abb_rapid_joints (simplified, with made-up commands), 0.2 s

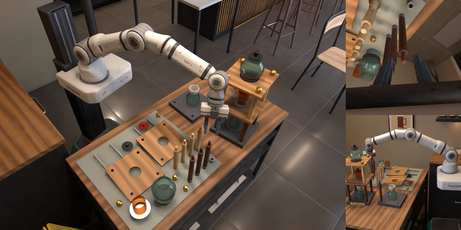R joints -6 57 50 -24 65 -105, 821 1 247, 20 -35 -91, 87 50 0, 37. Torso joints 545. Camera 1094 -644 1082, -40 55 -73, 79 61 2
MoveAbsJ [-6.3,56.7,50.0,-24.2,65.4,-104.8], v10, fine, tool0;
g_MoveTo 36.8;
Set_torso [544.5];

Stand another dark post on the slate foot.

MoveAbsJ [-6.1,57.4,50.1,-24.3,64.7,-104.7], v20, fine, tool0;
